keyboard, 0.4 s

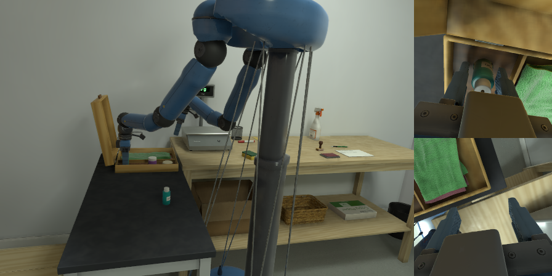R -163 401 1688, -26 97 -1, -4 0 100, 77. L -400 511 1409, 0 100 0, -21 0 98, 43. Base. Camera 553, 1 25 97, 100 -5 0

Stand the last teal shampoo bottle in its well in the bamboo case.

L> d19 r47 s27 k1 q8 j1
